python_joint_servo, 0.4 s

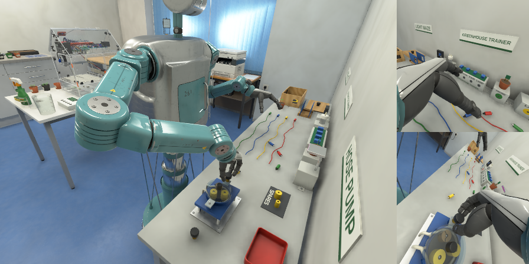R joints 80 57 -100 112 91 -39 -29, 397 -164 112, 0 -1 -100, 22 97 -1, 33, tips 15 23 124, 24 71 126, 6 71 126. L joints -24 23 20 144 13 -56 79, 396 343 202, 66 -40 -63, -59 -80 -11, 96, tips 15 12 123, 21 -106 124, 4 -106 125. Torso joints 389. Base. Camera 572 -658 575, -46 74 -49, 83 55 4
right.servo_j([1.391, 0.993, -1.744, 1.957, 1.595, -0.685, -0.505])
right.gripper.move(0.033)
right.move_thumb(0.015, 0.023, 0.124)
right.move_index(0.024, 0.071, 0.126)
right.move_middle(0.006, 0.071, 0.126)
left.servo_j([-0.420, 0.405, 0.344, 2.511, 0.222, -0.985, 1.379])
left.gripper.move(0.096)
left.move_thumb(0.015, 0.012, 0.123)
left.move_index(0.021, -0.106, 0.124)
left.move_middle(0.004, -0.106, 0.125)
torso.move(0.389)
base.move(0.000, 0.000, 0.000)

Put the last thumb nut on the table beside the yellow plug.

right.servo_j([1.066, 1.032, -1.446, 2.202, 0.756, -0.896, 0.624])
right.gripper.move(0.034)
right.move_thumb(0.015, 0.022, 0.124)
right.move_index(0.024, 0.070, 0.126)
right.move_middle(0.006, 0.072, 0.126)
left.servo_j([-0.420, 0.404, 0.342, 2.508, 0.220, -0.983, 1.378])
